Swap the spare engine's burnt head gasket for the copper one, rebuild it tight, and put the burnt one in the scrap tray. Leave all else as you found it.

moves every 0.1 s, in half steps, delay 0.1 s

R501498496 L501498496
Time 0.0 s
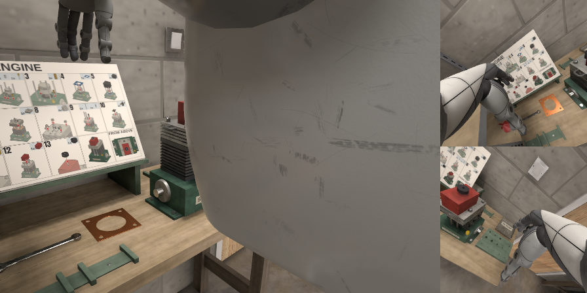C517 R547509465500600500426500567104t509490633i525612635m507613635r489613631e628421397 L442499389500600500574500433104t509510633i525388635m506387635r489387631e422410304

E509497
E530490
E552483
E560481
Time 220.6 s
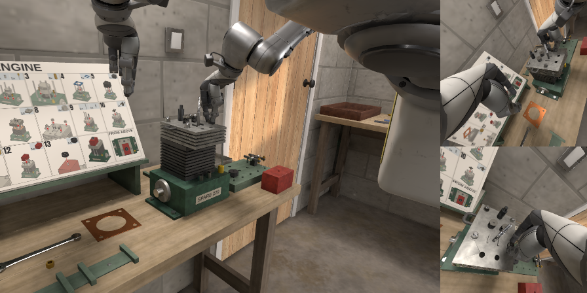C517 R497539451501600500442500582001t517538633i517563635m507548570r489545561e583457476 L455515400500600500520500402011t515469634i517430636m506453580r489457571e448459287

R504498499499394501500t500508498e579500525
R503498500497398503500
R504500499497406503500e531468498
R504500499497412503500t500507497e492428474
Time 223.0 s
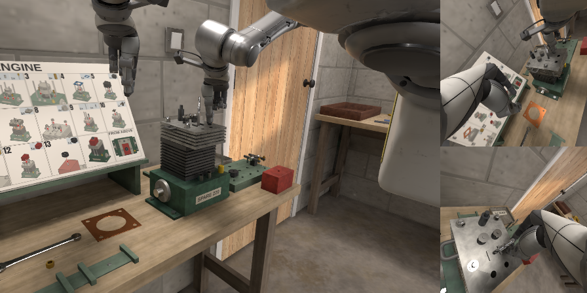C517 R497539450500600500511500599002t516538635i517565636m506547580r489544571e567457467 L455515400500600500520500402011t515469634i517430636m506453580r489457571e448459287

R503500500500476500500t501512496i502488496m500500497r500500497
R503500500500434500500t501512496m500500497r500500497e545494527
R503500500499406501500t501512496m500500497r500500497
R504500502499398501500t501512496m500500497r500500497
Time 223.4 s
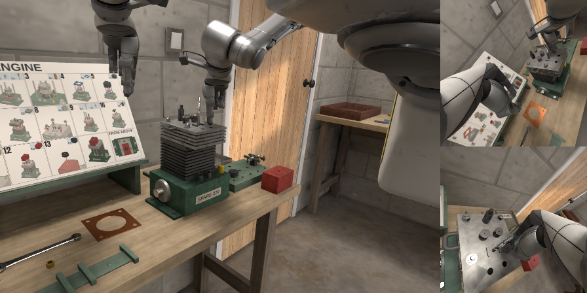C517 R497539451500600500490500600001t517538634i517563635m506548576r489544567e571456470 L455515400500600500520500402011t515469634i517430636m506453580r489457571e448459287

R504500502499398501500t501512497m500500497r500501497e588508543
R503500500499398501500t501512497m500500497r500501497
R504498499500414503500t501512496m500500497r500501497
R504496499500440503500t501512496m500500497
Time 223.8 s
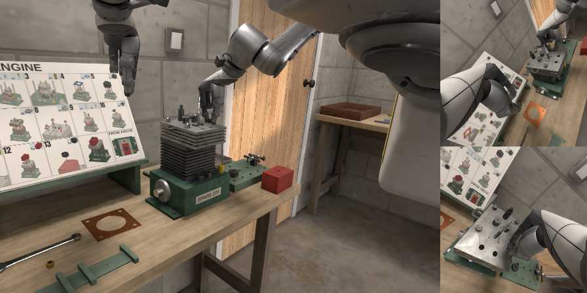C517 R497539451501600500426501567001t516538635i517563635m507548572r489545563e588457478 L455515401500600500520500402011t515469634i517430636m506453580r489457571e448459287

R503496500499456501500t501512496m500500497r499501499e534498509
R503494500499462501500t501512496m500501497r499502499
R503494500499462501500t501512496
R503494500499462501500t501512496m500500499
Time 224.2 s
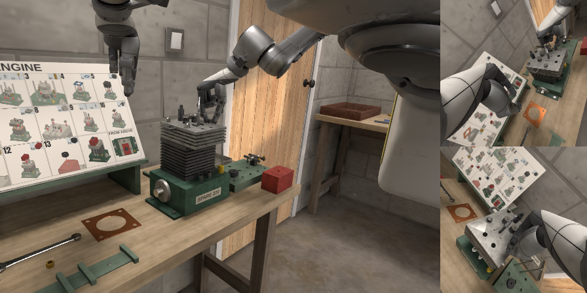C517 R497538451500600501407500536001t517539634i517563635m507549569r489546561e596457481 L455515401500600500520500402011t515469634i517430636m506453580r489457571e448459287

R503494500499462501500t501512496
R501496499499462501500t501512496e507480496
R501496499500462500500t501512496
R503496500500462500500t501512496
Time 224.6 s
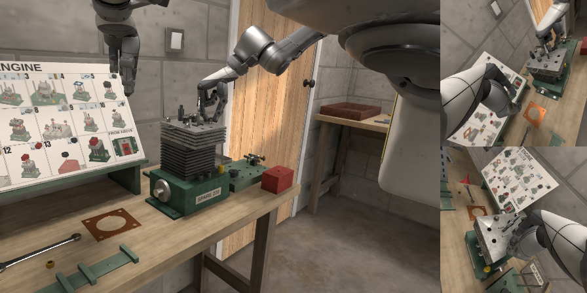C517 R497538451500600500400500508001t517539634i517563635m507549568r488547560e600454481 L455515401500600500520500402011t515469634i517430636m506453580r489457571e448459287

R503496500499464501500t501512496
R503496500499464501500t501512496
R501496499500474500500t501512496
R501496499t501511496
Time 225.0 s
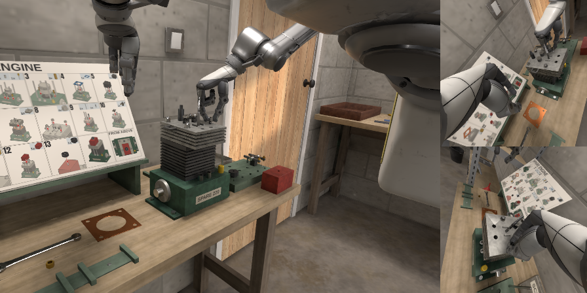C517 R498538451500600500402500480001t517539634i517563635m507549568r488547560e599448478 L455515401500600500520500402011t515469634i517430636m506453580r489457571e448459287

Rt501512496
R504498499500500500500t501512497
Rt501512497
Rt501512496
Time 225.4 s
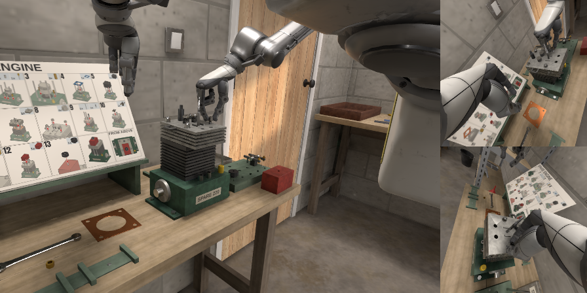C517 R497537451500600500403500476001t517538634i517563635m507549568r488547560e598445477 L455515401500600500520500402011t515469634i517430636m506453580r489457571e448459287

Rt501512496
Rt501512496
Rt500512496
R501494499t500512496
